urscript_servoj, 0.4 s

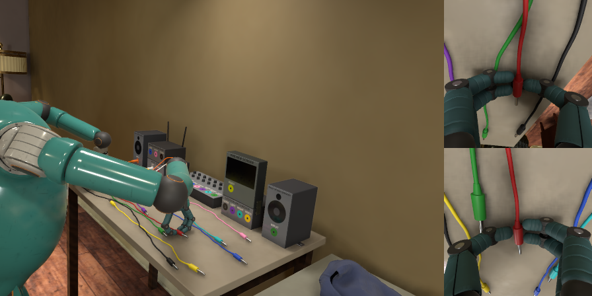R joints 65 51 -61 98 69 -94 53, 458 -211 0, 2 -13 -99, 100 8 1, 13, tips 0 -16 129, 12 14 130, -12 15 131. L joints 66 76 -75 113 79 -80 68, 383 332 -1, -4 14 -99, -97 -24 1, 13, tips 0 16 129, 12 -14 129, -12 -15 130. Torso joints 486. Base. Camera -163 -1082 554, 66 72 -22, 75 -65 9
servoj([1.1282, 0.8817, -1.0669, 1.7180, 1.2099, -1.6359, 0.9337]) # right
rq_move(228) # right
set_thumb([0.000, -0.016, 0.129]) # right
set_index([0.012, 0.014, 0.130]) # right
set_middle([-0.012, 0.015, 0.131]) # right
servoj([1.1519, 1.3179, -1.3014, 1.9724, 1.3709, -1.3959, 1.1836]) # left
rq_move(229) # left
set_thumb([0.000, 0.016, 0.129]) # left
set_index([0.012, -0.014, 0.129]) # left
set_middle([-0.012, -0.015, 0.130]) # left
set_torso([0.486])
set_base([0.000, 0.000, 0.0000])

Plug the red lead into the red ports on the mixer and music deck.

servoj([1.1293, 0.8829, -1.0665, 1.7209, 1.2087, -1.6366, 0.9361]) # right
rq_move(242) # right
set_thumb([0.000, -0.011, 0.129]) # right
set_index([0.012, 0.011, 0.130]) # right
set_middle([-0.012, 0.010, 0.131]) # right
servoj([1.1518, 1.3155, -1.3031, 1.9708, 1.3701, -1.3965, 1.1822]) # left
rq_move(240) # left
set_thumb([0.000, 0.012, 0.130]) # left
set_index([0.012, -0.012, 0.131]) # left
set_middle([-0.012, -0.010, 0.130]) # left
